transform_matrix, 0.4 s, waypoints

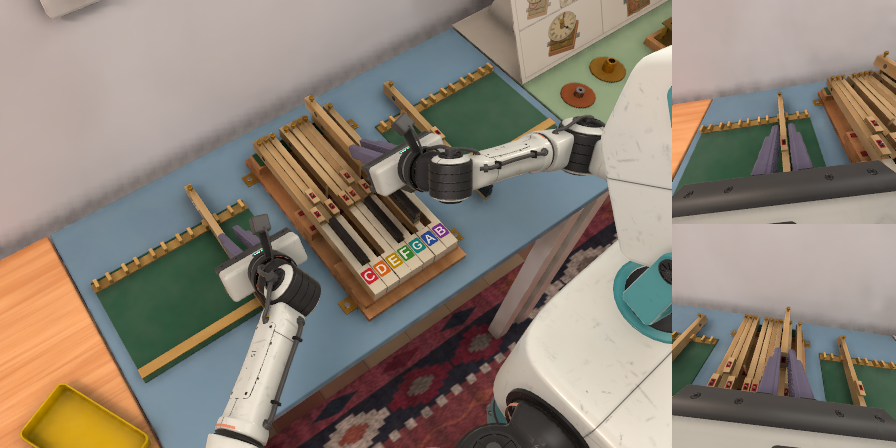R 586 -31 991, 81 -6 -58, -7 -100 0, 13. L 602 243 951, 81 -7 -58, -8 -100 1, 17. Base. Camera 72 448 1870, 41 -33 -85, -63 -78 0
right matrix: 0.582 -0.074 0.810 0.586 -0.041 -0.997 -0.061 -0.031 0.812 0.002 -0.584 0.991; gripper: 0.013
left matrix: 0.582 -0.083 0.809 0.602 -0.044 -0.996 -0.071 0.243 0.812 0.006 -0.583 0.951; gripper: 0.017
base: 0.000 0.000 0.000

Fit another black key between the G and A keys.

right matrix: 0.582 -0.072 0.810 0.587 -0.042 -0.997 -0.059 -0.030 0.812 0.000 -0.583 0.988; gripper: 0.000
left matrix: 0.581 -0.083 0.810 0.602 -0.044 -0.997 -0.071 0.243 0.813 0.006 -0.583 0.945
